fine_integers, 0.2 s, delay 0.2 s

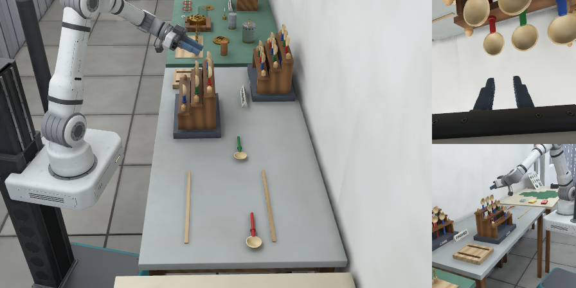R 396 458 1180, 92 -8 -37, 9 100 0, 30. Base. Camera 812 -1126 1969, -17 78 -60, 98 22 0
39570,45807,117988,908,19533,-582,2970,0,0,0

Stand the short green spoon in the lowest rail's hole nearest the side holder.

47456,45963,121644,3471,21569,-1828,2970,-2,0,-3
